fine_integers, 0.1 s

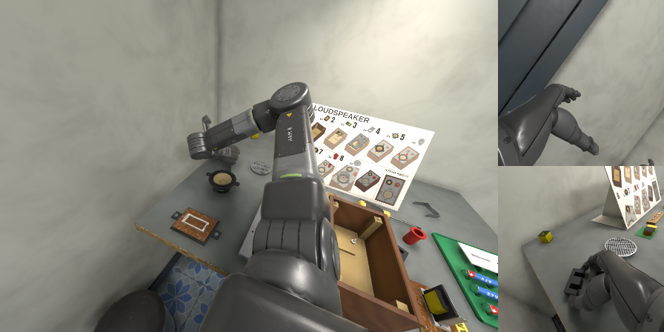R 367 -643 16, 36 -61 -71, -86 -50 -1, 33, tips 15 13 124, 15 78 125, 6 44 72, -10 40 64, -21 39 58. L 452 150 289, 18 -98 -7, -93 -15 -34, 96, tips 15 12 123, 21 -106 124, 4 -106 125, -13 -107 122, -28 -104 102. Base. Head -68 35. Camera 95 -84 438, 23 -76 -61, -92 -37 13
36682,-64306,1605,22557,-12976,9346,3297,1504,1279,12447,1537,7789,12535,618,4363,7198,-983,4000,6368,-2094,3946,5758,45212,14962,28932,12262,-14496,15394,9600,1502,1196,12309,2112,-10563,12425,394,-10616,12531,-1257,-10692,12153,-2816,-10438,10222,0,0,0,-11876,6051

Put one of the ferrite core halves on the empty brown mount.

36691,-63915,3703,22707,-13101,9216,1797,1703,4022,11947,1804,5087,11932,619,4364,6893,-983,4001,6064,-2036,3946,5591,45212,14965,28939,12249,-14492,15409,9600,1502,1195,12310,2112,-10563,12425,394,-10616,12531,-1257,-10692,12153,-2815,-10438,10222,1,4,0,-11869,6051
